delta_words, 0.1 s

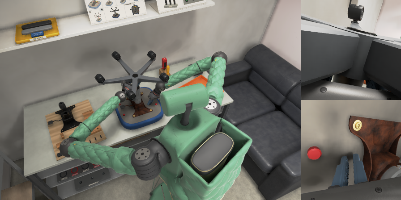R -45 1387 1224, -48 86 -15, -62 -46 -64, 11. L -133 1118 1242, 57 -7 82, 82 0 -57, 49. Base. Camera 2251, -2 74 67, 100 3 0

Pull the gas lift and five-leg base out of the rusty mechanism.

R down 6 open 1 L right 1 up 10 tipnear 1 cw 6 close 10 B500500500
